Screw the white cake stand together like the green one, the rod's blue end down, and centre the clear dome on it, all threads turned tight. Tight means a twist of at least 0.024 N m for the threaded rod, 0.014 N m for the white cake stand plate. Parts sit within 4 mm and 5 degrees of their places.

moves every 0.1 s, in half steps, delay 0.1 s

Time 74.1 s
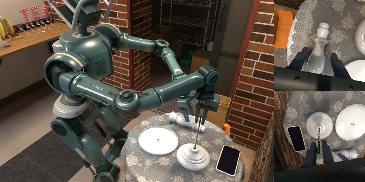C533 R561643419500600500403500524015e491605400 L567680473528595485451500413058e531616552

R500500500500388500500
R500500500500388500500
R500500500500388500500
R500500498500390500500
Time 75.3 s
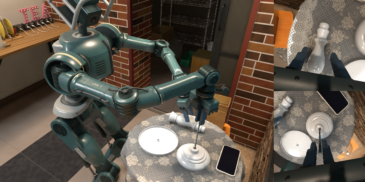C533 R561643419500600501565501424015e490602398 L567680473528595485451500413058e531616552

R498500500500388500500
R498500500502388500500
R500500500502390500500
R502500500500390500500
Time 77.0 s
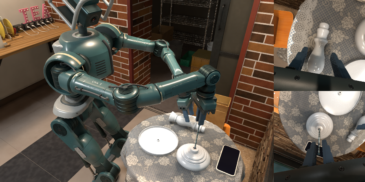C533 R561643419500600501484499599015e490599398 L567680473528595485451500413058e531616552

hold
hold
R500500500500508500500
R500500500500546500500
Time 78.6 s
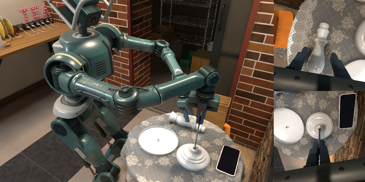C533 R561643419500600502583501444005e490602398 L567680473528595485451500413058e531616552

R500500500500612502500
R500502500500610502500
R498500500500610500500
R498500500500612500500
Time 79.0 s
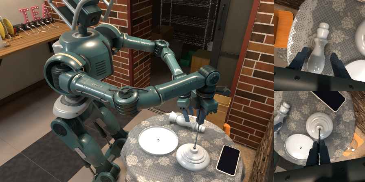C533 R561643419501600501513501401005e490602398 L567680473528595485451500413058e531616552

R500500500500612500500
R500500500500612502500
R500500500500610500500e505510505
R500500500500612500500
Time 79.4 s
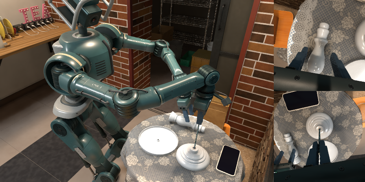C533 R561643419500600501435501424005e490604398 L567680473528595485451500413058e531616552

R500500500500612500500
R500500500500612500500
R500500500500612500500
R500500500500610500500
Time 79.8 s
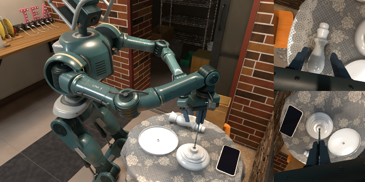C533 R561644419500600501400500497005e491605399 L567680473528595485451500413058e531616552

R500500500500612500500
R502500502500610500500
R502500502500598498510
R500500500500518498500
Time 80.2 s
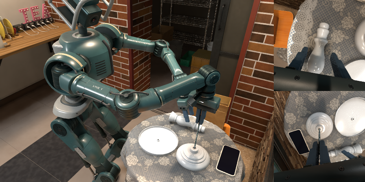C533 R561644419499600501430499571005e491606400 L567680473528595485451500413058e531616552

R500498498500436500500
R500498500500396500500
R500500502500388500500
R500502500500388500500
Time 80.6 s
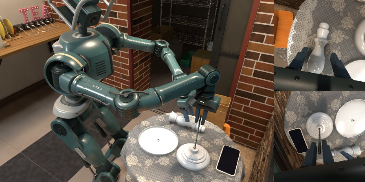C533 R561643419500600500406500534015e491605399 L567680473528595485451500413058e531616552

R500500498500388500500
R500500498500388500500
R500500500500388500500
R500500500500388502500
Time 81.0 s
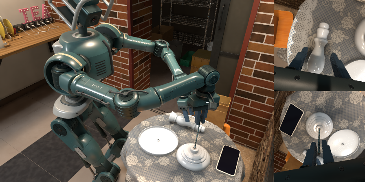C533 R561643419501600501412501453015e490604399 L567680473528595485451500413058e531616552

R500500500500388502500
R500500502502388500500
R500500500502390500500
R500500500500390500500
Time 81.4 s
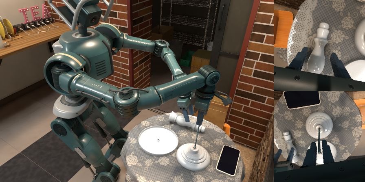C533 R561643419500600502476502403015e490603398 L567680473528595485451500413058e531616552

R500500500500388500500
R500500502500386500500
R500500500500388500500
R500500500500388500500
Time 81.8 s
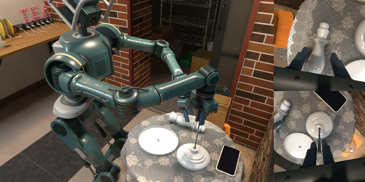C533 R561643419500600501556501417015e490601398 L567680473528595485451500413058e531616552

R500500498502390500500
R500500500502390500500
R500500500500388500500
R500500500500388500500
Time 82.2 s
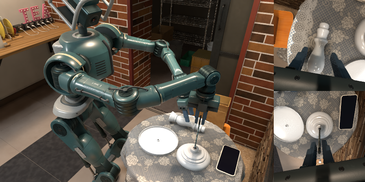C533 R561643419500600502599500486015e490601398 L567680473528595485451500413058e531616552

R500500500500390500500
R500500500500388500500
R500500500500388500500
R500500500500388502500
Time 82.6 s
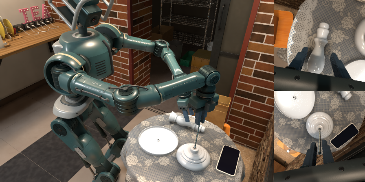C533 R561643419500600501577499564015e490600398 L567680473528595485451500413058e531616552

R500500500500388502500
R500500500500390500500
R500500500502398500500
R498500500500434500500
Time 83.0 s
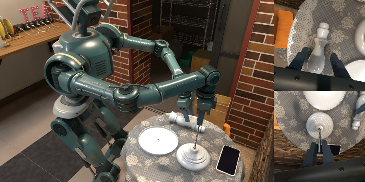C533 R561643419500600501504499600015e490599398 L567680473528595485451500413058e531616552

R500500500500476500500
hold
R500500500
R500500500500500500485
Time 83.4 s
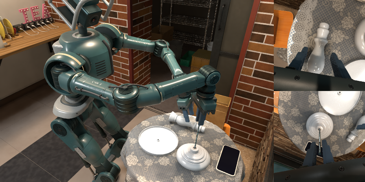C533 R561643419500600501485499599015e490599398 L567680473528595485451500413058e531616552

hold
hold
hold
R500500500500508500500
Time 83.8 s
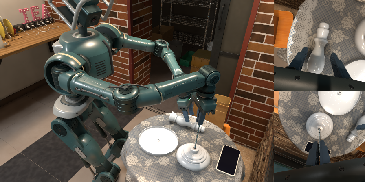C533 R561643419500600501485499599005e490599398 L567680473528595485451500413058e531616552

R500502500500548500500
R500502500498588500500
R500502500498606500500
R500502500500610500500e502510500
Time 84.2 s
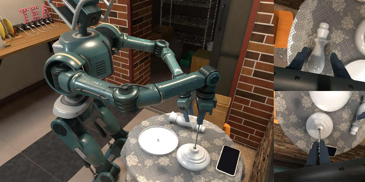C533 R561643419499600501528499596005e490599398 L567680473528595485451500413058e531616552

R500502498500612500500
R500502500498612500500
R500502500498614500500
R500502500498612500500
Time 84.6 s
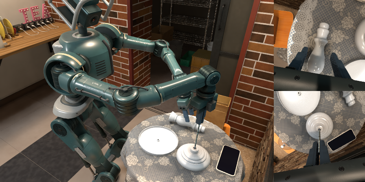C533 R561644419500600502590500543005e490601398 L567680473528595485451500413058e531616552

R500502498500610500500
R500502498500612500500
R500502500498612502500
R500502500498610502500
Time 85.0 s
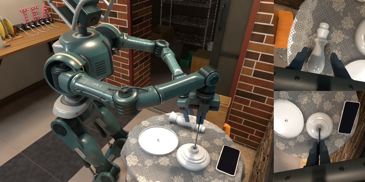C533 R561644419500600502592501461005e490602398 L567680473528595485451500413058e531616552

R498502500498610500500
R498502500500612500500
R500500500500612502500
R500500500500614502500
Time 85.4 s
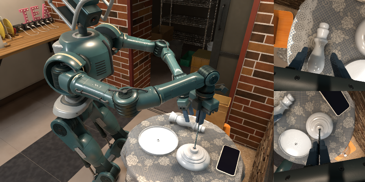C533 R561644419501600502534501406005e490602398 L567680473528595485451500413058e531616552

R500500500500612500500
R500500500500610500500
R500500500500610502500
R500500502500612502500
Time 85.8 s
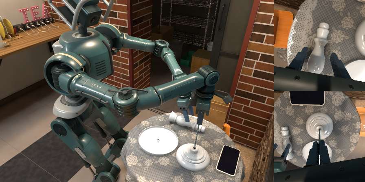C533 R561644419501600501453501412005e490603398 L567680473528595485451500413058e531616552

R500500502500612500500e503512506
R498500500500612500500
R498500498500612500500
R500500500500612500500
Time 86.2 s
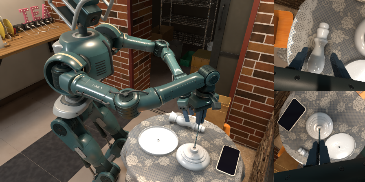C533 R561644419500600501403500476005e490605399 L567680473528595485451500413058e531616552

R500500500500612500500
R500500500500610500500
R500500500500610500500
R502500500500596500510
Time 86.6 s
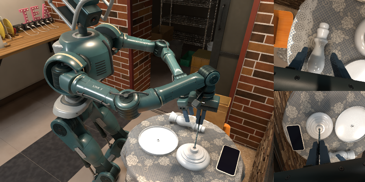C533 R561644419500600501417499556005e491606400 L567680473528595485451500413058e531616552

R502500500500518500500
R500500500500436500500
R500498500500396500500
R500498500500388500500
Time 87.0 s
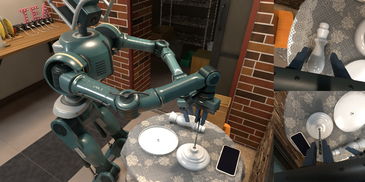C533 R561644419499600501415499553015e491605400 L567680473528595485451500413058e531616552

R500500500500388500500
R500500500502388500500
R500500500502390500500
R500500500500388500500
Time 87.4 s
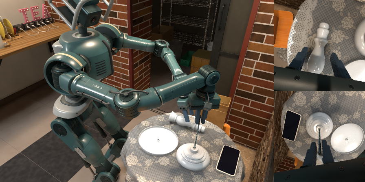C533 R561644419500600501404500472015e491604399 L567680473528595485451500413058e531616552

R500500500500388500500
R500500500500388500500
R500502500500388500500
R500500500500388500500
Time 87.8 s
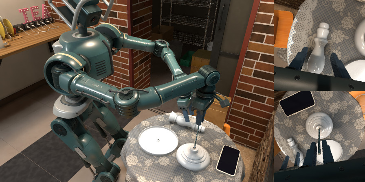C533 R561644419500600501457501410015e490603399 L567680473528595485451500413058e531616552

R500500500502390500500
R500500500502388500500
R500500500500388500500
R500500500500388500500
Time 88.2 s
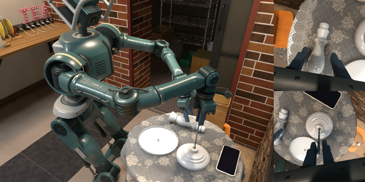C533 R561644419500600502538502407015e490602398 L567680473528595485451500413058e531616552

R500500500500390500500
R500500500500390500500
R498500500500388500500
R498500500502386500500
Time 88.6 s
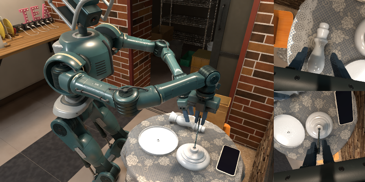C533 R561644419500600501594501466015e490601398 L567680473528595485451500413058e531616552

R500500500502388500500
R502500500500388500500
R500500500500390500500
R500500500500390500500
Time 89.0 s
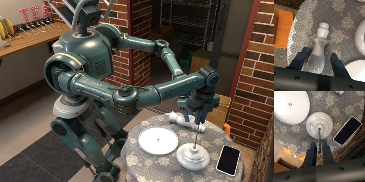C533 R561644419500600502588499547015e490600398 L567680473528595485451500413058e531616552

R500500500500388500500
R500500500500388500500
R500500500500388500500
R500500500500396500500
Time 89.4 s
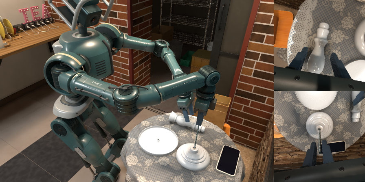C533 R561644419500600501524499597015e490600398 L567680473528595485451500413058e531616552

R500500500500436500500
R500500500500476500500
hold
hold
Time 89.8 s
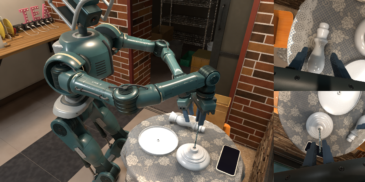C533 R561644419500600501484499599015e490599398 L567680473528595485451500413058e531616552

R500500500500500500485
hold
hold
hold
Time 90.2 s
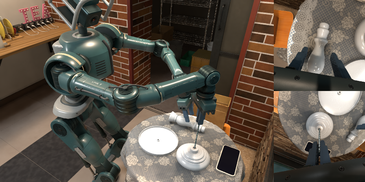C533 R561644419500600501484499599005e490599398 L567680473528595485451500413058e531616552

R500500498498508500500
R500500500498548500500
R500502500500588500500
R500502500500606500500
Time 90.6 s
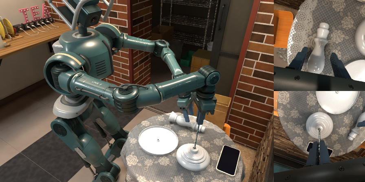C533 R561644419500600501509499600005e490600398 L567680473528595485451500413058e531616552

R500502500500610500500
R500502500500612500500
R500500500500612500500e502510500
R500500500500612500500
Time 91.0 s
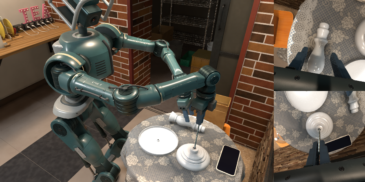C533 R561644419500600502579499561005e490601398 L567680473528595485451500413058e531616552

R500502500500612500500
R500502500500612500500
R500500500500612500500
R500500500500610500500
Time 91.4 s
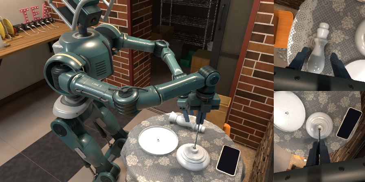C533 R561644419500600502598500482005e490602398 L567680473528595485451500413058e531616552

R500502500500612500500
R500500500500612500500
R500500500500610500500
R500500500500612500500
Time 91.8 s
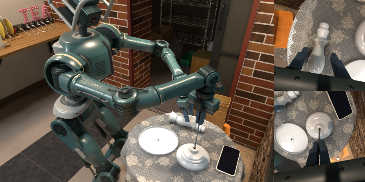C533 R561644419501600502552501415005e490602398 L567680473528595485451500413058e531616552

R500500500500612500500
R500500500500610500500
R500500502500610500500
R500500502500612500500
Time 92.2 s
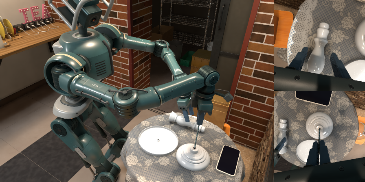C533 R561644419501600501472501404005e490603398 L567680473528595485451500413058e531616552

R500500500500612500500
R502500500500612500500
R502500500500610500500
R500500500500612500500e501512504
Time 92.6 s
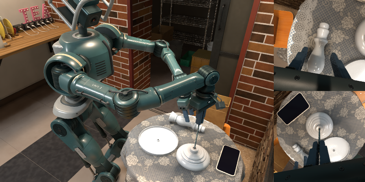C533 R561644419500600501410501456005e490604399 L567680473528595485451500413058e531616552

R500500500500612500500
R500500500500610500500
R500500500500612500500
R500500500500612500500
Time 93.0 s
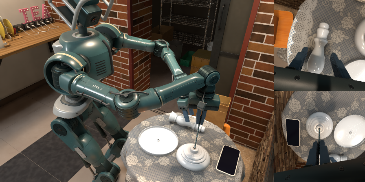C533 R561644419500600501407500538005e491606400 L567680473528595485451500413058e531616552

R500500500500596500510
R500500500500520500500
R500498500500436500500
R500498500500396500500
